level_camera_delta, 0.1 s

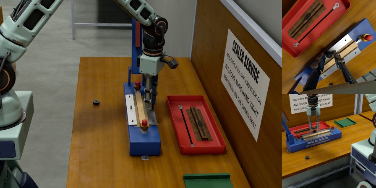R 64 709 1275, 1 100 0, -36 0 -93, 33. Base. Camera 806, 2 47 88, 100 -4 0

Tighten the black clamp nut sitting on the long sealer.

R500500500500443500500
